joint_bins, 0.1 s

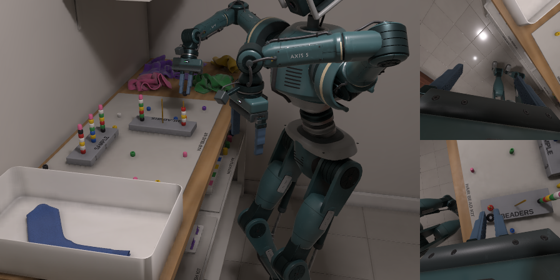R joints 52 103 -57 131 -73 54 -30, 345 -320 169, 31 40 -86, 81 -59 1, 17. L joints -29 131 33 103 124 -80 32, 428 311 278, 0 0 -100, 0 -100 0, 110. Torso joints 435. Base. Camera 942 1213 805, -37 -81 -46, -91 41 1

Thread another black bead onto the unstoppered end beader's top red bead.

128 128 128 129 128 128 129 15 128 128 128 128 128 128 128 255 128 128 128 128
